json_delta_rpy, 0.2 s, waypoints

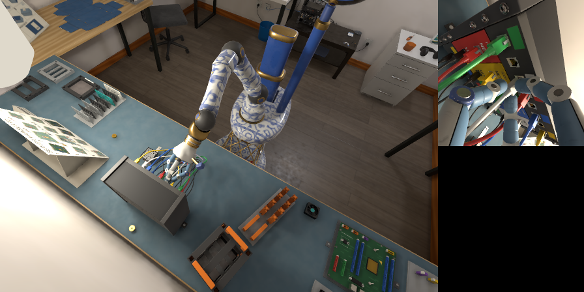R 712 -126 232, 77 -17 -62, 25 -81 53, 12, tips 0 -14 147, 14 7 146, -11 6 147. Base. Camera 920 126 953, -49 -18 -85, -44 89 7

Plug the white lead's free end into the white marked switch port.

{"arm": {"position": {"x": 8.3, "y": -1.6, "z": -1.1}, "rotation": {"roll": 0.0, "pitch": -0.1, "yaw": -0.1}, "grip": 0.00, "thumb": {"thumb_x": 0.0, "thumb_y": 7.1, "thumb_z": -3.0}, "index": {"index_x": -7.3, "index_y": -3.3, "index_z": -2.8}, "middle": {"middle_x": 7.3, "middle_y": -4.3, "middle_z": -3.7}}, "base": {"forward": -0.1, "left": 0.0, "turn_left": 0.0}}
